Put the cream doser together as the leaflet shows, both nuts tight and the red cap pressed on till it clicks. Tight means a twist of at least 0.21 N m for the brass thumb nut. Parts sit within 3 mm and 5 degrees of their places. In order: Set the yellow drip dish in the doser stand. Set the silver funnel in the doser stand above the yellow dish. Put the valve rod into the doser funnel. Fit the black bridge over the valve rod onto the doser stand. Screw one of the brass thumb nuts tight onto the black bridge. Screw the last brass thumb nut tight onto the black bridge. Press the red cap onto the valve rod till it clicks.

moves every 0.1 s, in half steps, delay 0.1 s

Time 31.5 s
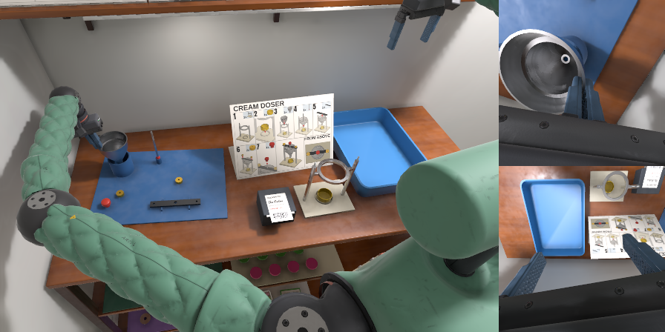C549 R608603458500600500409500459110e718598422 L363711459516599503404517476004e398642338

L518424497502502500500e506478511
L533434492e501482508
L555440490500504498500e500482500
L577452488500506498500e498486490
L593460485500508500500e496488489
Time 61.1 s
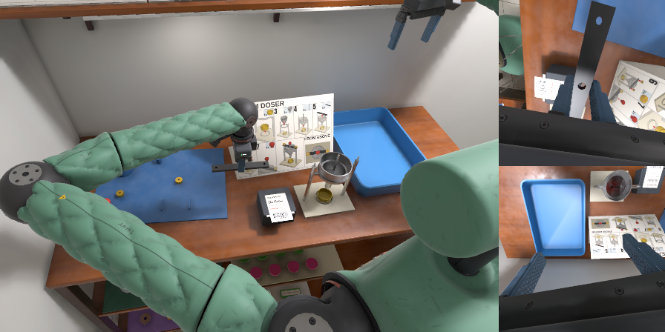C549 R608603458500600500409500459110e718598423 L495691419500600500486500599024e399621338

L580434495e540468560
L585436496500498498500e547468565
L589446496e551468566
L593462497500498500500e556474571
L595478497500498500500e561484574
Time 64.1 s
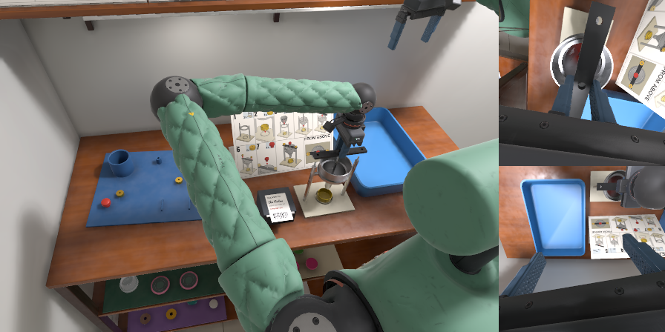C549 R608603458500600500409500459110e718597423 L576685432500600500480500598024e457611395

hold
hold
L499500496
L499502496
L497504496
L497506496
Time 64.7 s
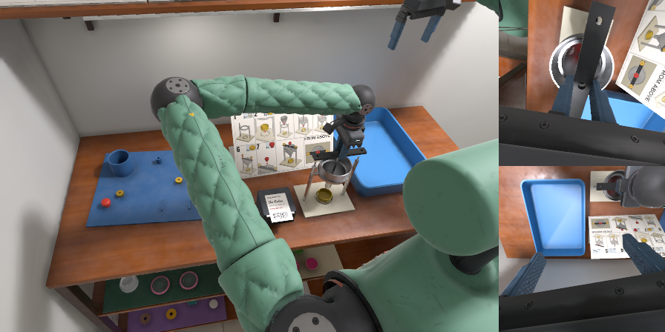C549 R608603458500600500409500459110e718597423 L576686432500600500480500598024e457611395

L499506496
L499504496
hold
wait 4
L497496496
hold
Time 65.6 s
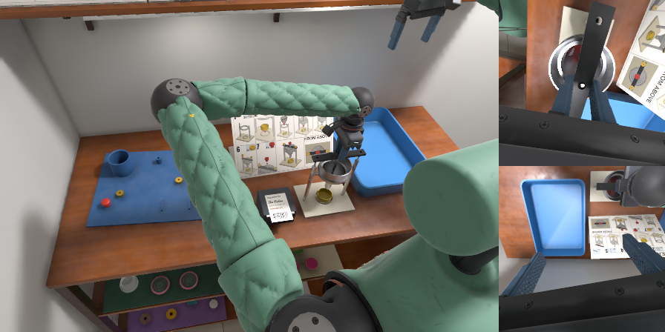C549 R608603458500600500409500459110e718597423 L576688431500600500480500598024e457612395

hold
hold
L499500496
L499502496
L499506496
L500508498
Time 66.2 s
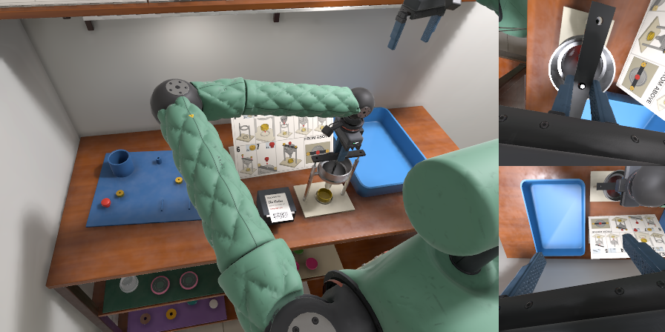C549 R608603458500600500409500459110e718597423 L576688431500600500480500598024e457613395

L500508498
L499504496
hold
hold
L498496498
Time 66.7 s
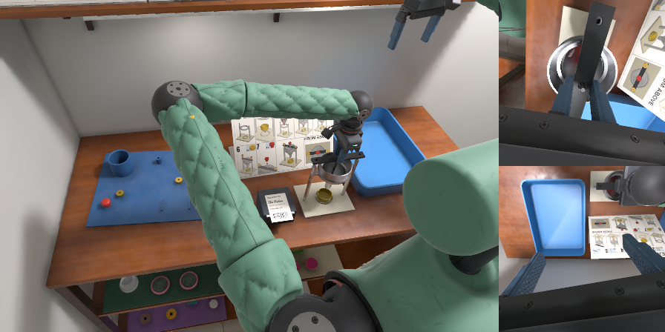C549 R608603458500600500409500459110e718597423 L576690431500600500480500598024e457614396

hold
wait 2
L499500496
L499502496
L499506496
L500506498
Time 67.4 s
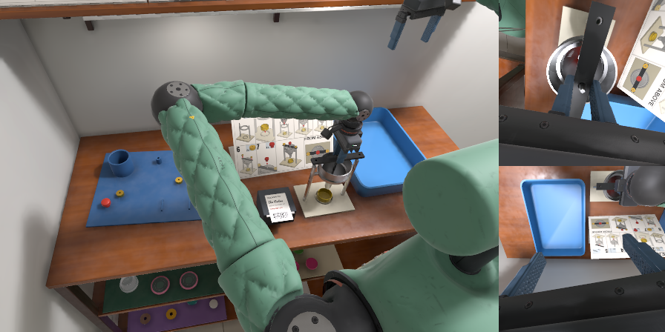C549 R608603458500600500409500459110e718597423 L576691431500600500480500598024e457614396

L500506498
L499504496
hold
hold
hold
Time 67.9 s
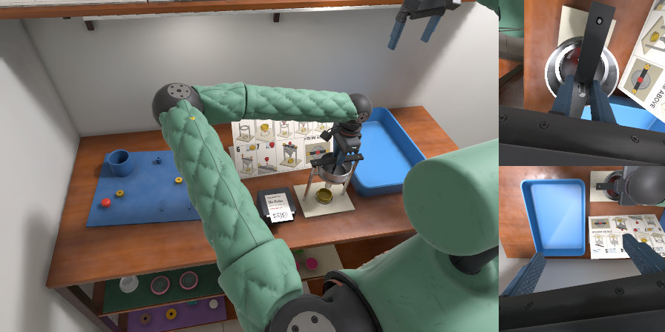C549 R608603458500600500409500459110e718597423 L576693431500600500480500598024e457616396

L500500498
L500504498
L499510496
L499512496
L499510496
L500506498
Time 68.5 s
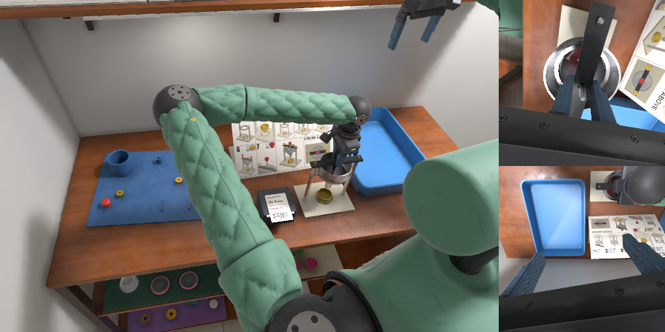C549 R608603458500600500409500459110e718597423 L576695431500600500480500598024e457617396

hold
hold
hold
L497498496500500500519
hold
hold
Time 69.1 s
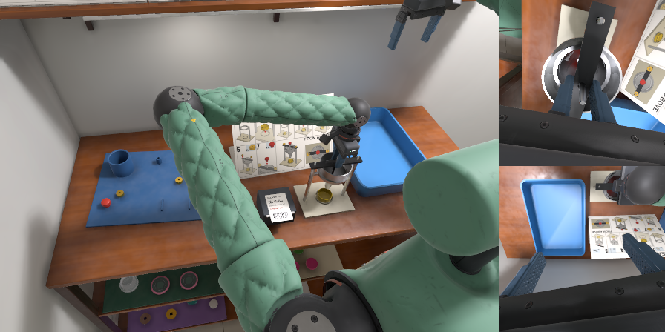C549 R608603458500600500409500459110e718597423 L576697431500600500480500598032e457618397

hold
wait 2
L500488498
L499476496
L499460496e506478499
L499444496500500500518e504474497
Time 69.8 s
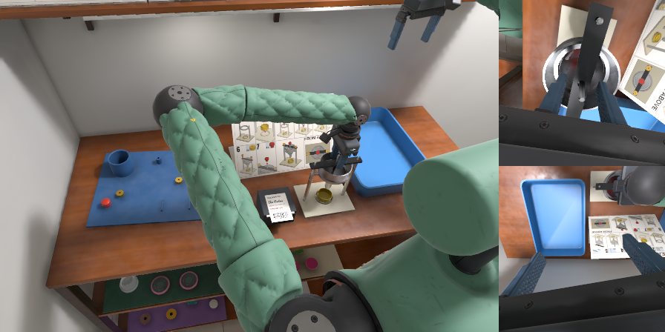C549 R608603459500600500409500459110e718597423 L576695431500600500480500598043e457617396

L498426498e503470495
L491418498e496468491
L475426498500498500500e485472485
L454440503500494500500
L428462505500492500500
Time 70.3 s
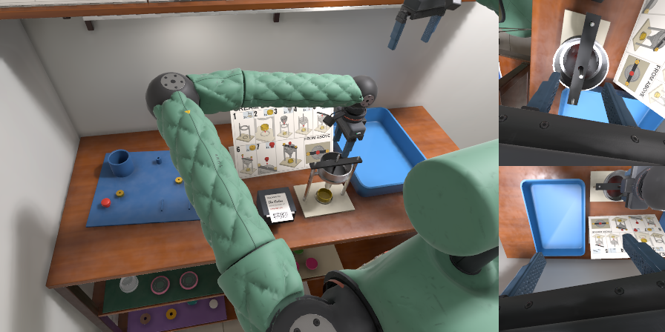C549 R608603458500600500409500459110e718597423 L575679431500600500480500598061e454607393

L410482507500492500500
L398492509500490500500e433510456
L396496509500488500500e436506453
L398496507500488500500
L396498507500490500500
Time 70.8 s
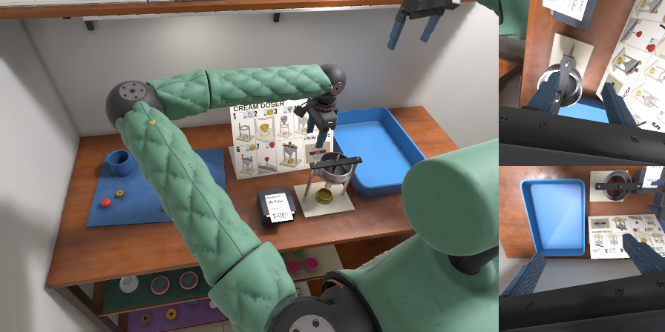C549 R608603458500600500409500459110e718597423 L550672434500600500471500596061e436605380

L396500509500490502500
L398502509500488502500e448512451
L402514508500490500500e453518454
L404526508500490500500e455530457
L412540506500490500500e460536463
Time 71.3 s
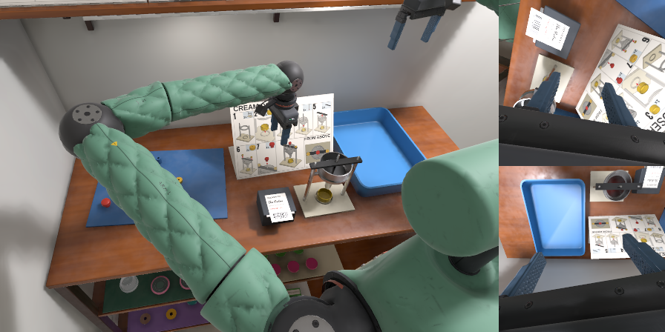C549 R608603458500600500409500459110e718598423 L522674437500600500461500592061e419609364

L416552506500490502500e468538469
L416562506500492502500e468544469
L418562507500492500500e470542469
L416564506500490500500e472542469
L416562506502492500500e476540472
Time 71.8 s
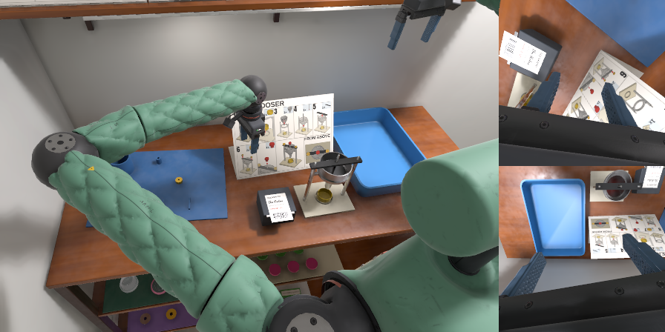C549 R608603458500600500409500459110e718598423 L501687440500600500454500589061e408618353

L418560505502492500500
L418562505500492500500
L418564507500492502500
L420562507500490502500
L418562505500490500500e488532482
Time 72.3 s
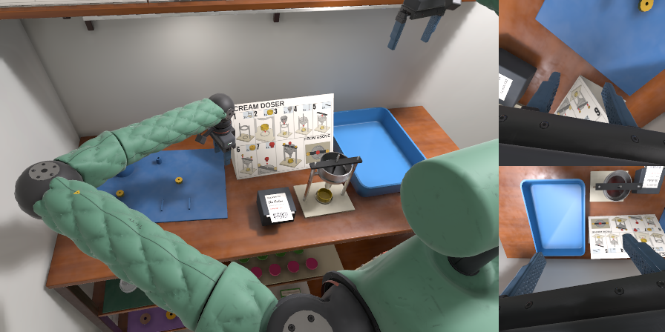C549 R608603458500600500409500459110e718598423 L478705442500600500447501585061e401628343

L418562505502492500500e491532485
L416562508502492502500e491536485
L418562505500492500500e492538491
L420560507500492500500e497534493
L420562507502490500500e500536498
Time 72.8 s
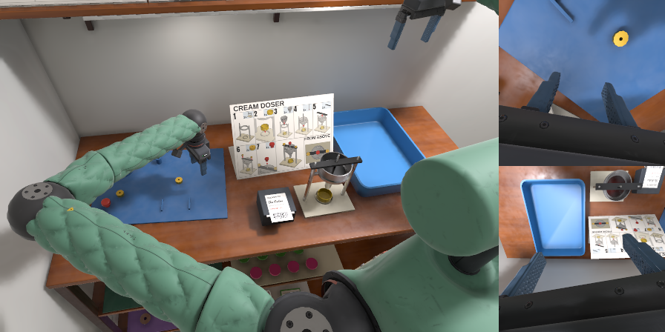C549 R608603458500600500409500459110e718598423 L454724445500600500440500580061e397636336

L424556506502492502500e500532498
L438546503500494502500e503530504
L455532500500496500500e503522506
L474516501502496500500e503512507
L487508498
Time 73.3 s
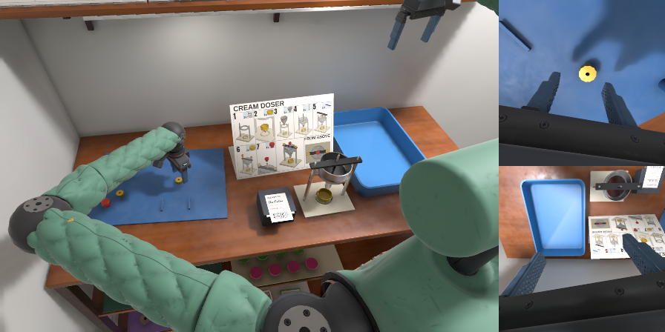C549 R608603458500600500409500459110e718598423 L436738447500600500435501576061e396642333

hold
hold
hold
L500498498
hold
L500498500
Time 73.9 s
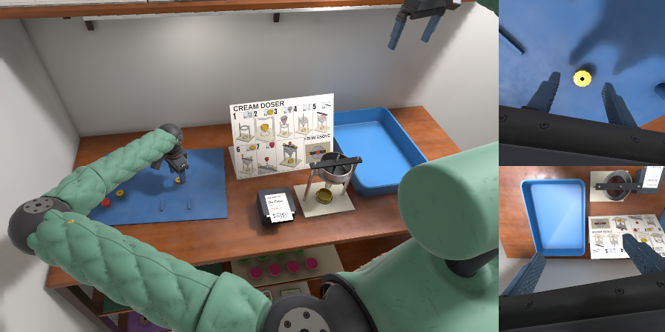C549 R608603458500600500409500459110e718599423 L435740447500600500434500575061e396643333

hold
hold
hold
L500506498
L500514498
L500524498
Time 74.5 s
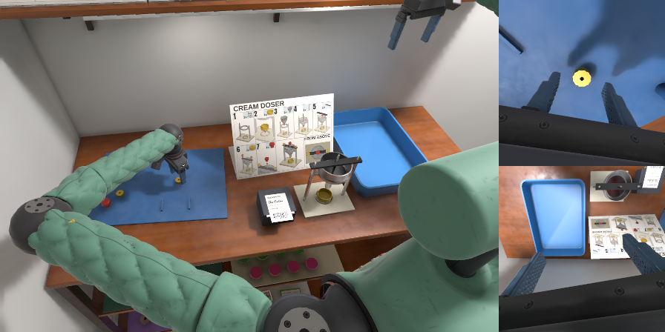C549 R608603458500600500409500459110e718599423 L435740447500600500434500575061e396643333

L500530498
L499526496
L499514496
hold
hold
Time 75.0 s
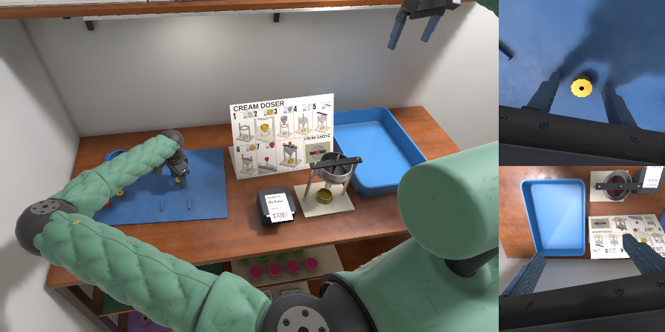C549 R608603459500600500409500459110e718599423 L435747447500600500434500575061e396647334

L500498498500500500460
L500498498500500500460
L500498498500500500460
L500498498500500500460
L500496498500500500467
hold
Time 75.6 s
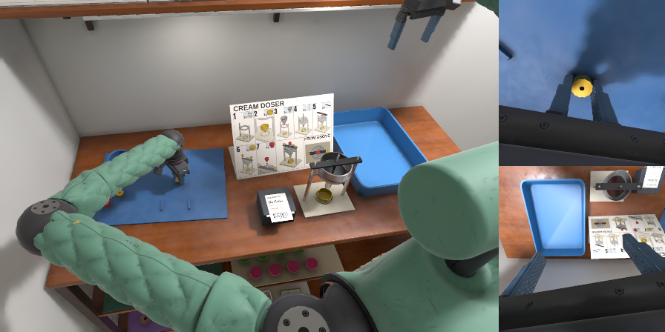C549 R608603458500600500409500459110e718599423 L435747447500600500434500575027e397647334

hold
L499498496
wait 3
L500488498
L502478498
L514464497500494500500e504486511
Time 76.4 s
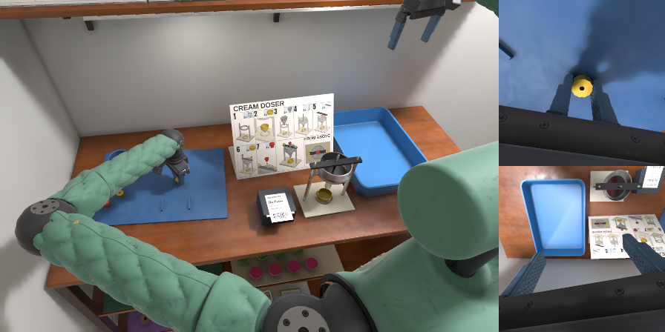C549 R608603458500600500409500459110e718599423 L435746447500600500434500575027e396647334

Re489498508 L532450496500488500500e509480515
L552438494500480500500e507476517
L570430493500474500500
L582436491500470500500
L586434492500468500500
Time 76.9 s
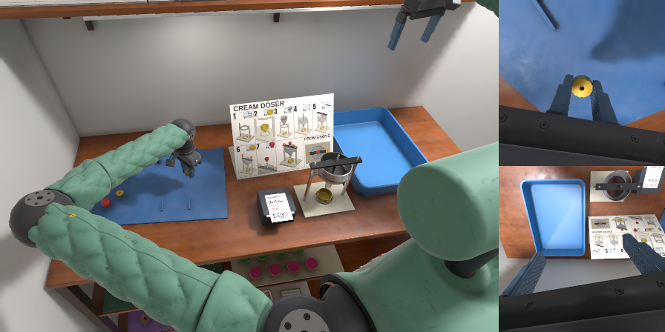C549 R608603458500600500409500459110e718599423 L448732446500600500422499563027e397640335

L588434492500468498500e519474537
L588434492500468498500
L588432492500466500500
L590434491500466500500
L590434491500468498500
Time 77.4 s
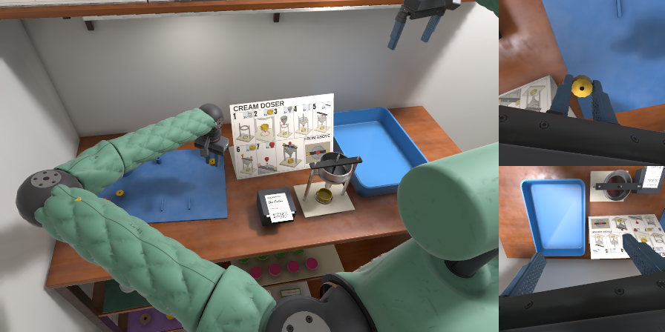C549 R608603459500600500409500459110e718599423 L472714445499600500407499535027e400632342

L588434490498468498500e532470549
L588434492500466500500e534468551
L590432491500466500500e536468550
L590434489500466498500e540470552
L588432492500468498500e539466548
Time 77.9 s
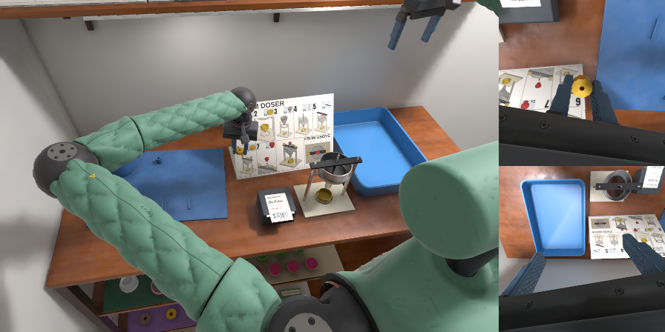C549 R608603458500600500409500459110e718598423 L496697443499600500400499505027e408623353

L588434492500468500500e544468551
L588434492500468500500e548466552
L588438490500468500500e550468552
L590438489500466500500e552464549
L592450489500466498500e556468551
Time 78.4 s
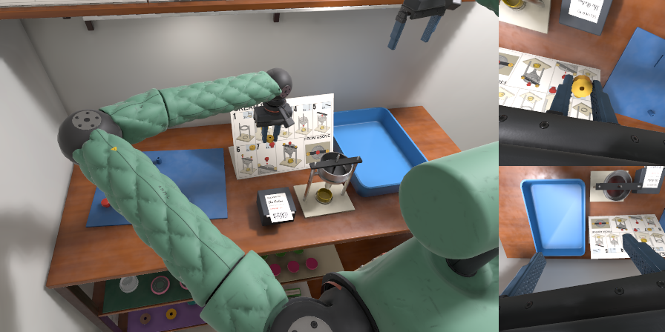C549 R608603458500600500409500459110e718598423 L521680441499600500403499474027e419611365

L592462491500466498500
L596478492500464500500
L600488492502462500500
L602494489502462500500e574488557
L600496490500462498500e577486555
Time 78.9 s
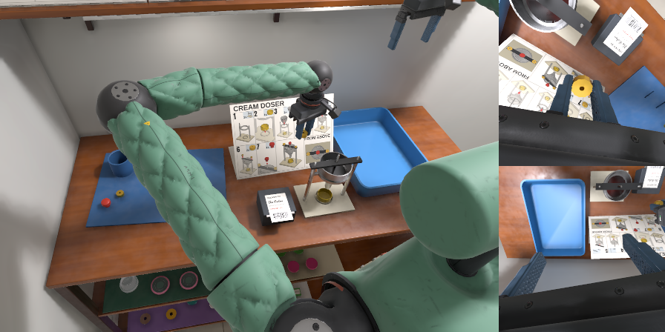C549 R608603459500600500409500459110e717598423 L547673439499600500418499443027e436603378

L600496490500462498500e579488552
L598496490502464500500e583490550
L600496490502464500500e586488547
L598498490500464500500
L594504489500464498500
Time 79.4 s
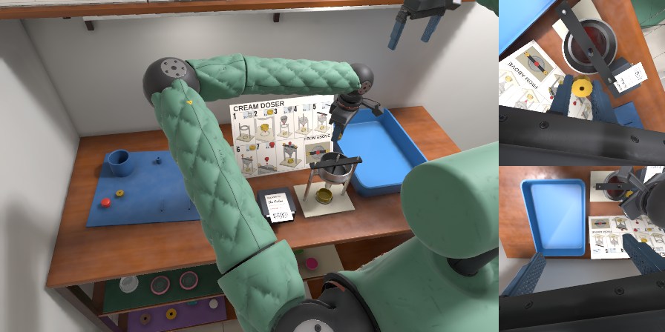C549 R608603458500600500409500459110e717598423 L575673438499600500443499418027e457597390

L586512490502468498500
L564522492502476500500
L541530492500484500500
L519530494500492498500
L506524497e514518512
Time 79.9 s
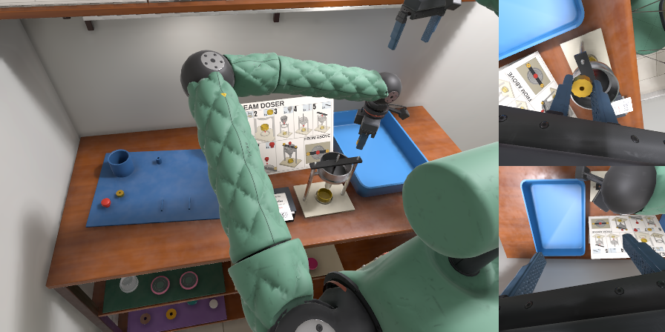C549 R608603459500600500409500459110e717598423 L593679436500600499463499407027e475597399

L499514496e510514508
hold
hold
L500496498
hold
